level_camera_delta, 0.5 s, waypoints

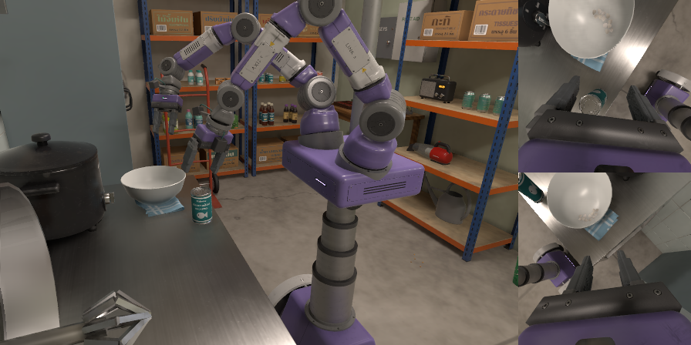R -328 311 1199, -9 87 -49, -98 0 18, 46. L -159 349 934, -39 92 7, 73 26 64, 86. Camera 480, 1 36 93, 100 -2 0

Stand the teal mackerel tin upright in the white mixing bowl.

R500500500 L535506435531446500500
